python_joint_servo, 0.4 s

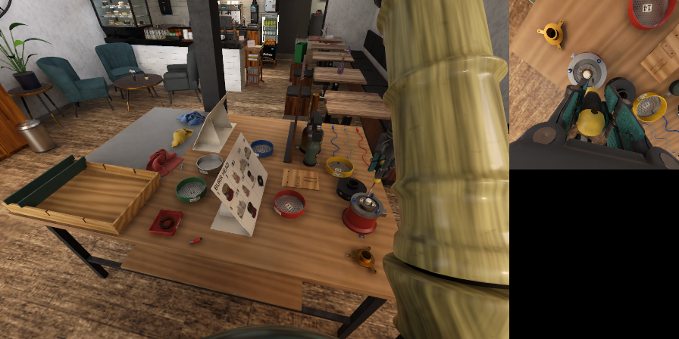R joints 135 10 -45 102 37 -43 24, 602 -658 289, 1 0 -100, 100 -5 2, 31. Torso joints 760. Base. Head -16 40. Camera 132 -23 818, 74 -21 -64, -27 -96 0
arm.servo_j([2.358, 0.179, -0.779, 1.784, 0.650, -0.752, 0.418])
arm.gripper.move(0.031)
torso.move(0.760)
base.move(0.000, 0.000, 0.000)
head.move(-0.278, 0.698)

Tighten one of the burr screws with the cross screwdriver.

arm.servo_j([2.314, 0.146, -0.814, 1.773, 0.722, -0.795, 0.618])
arm.gripper.move(0.000)
head.move(-0.277, 0.697)
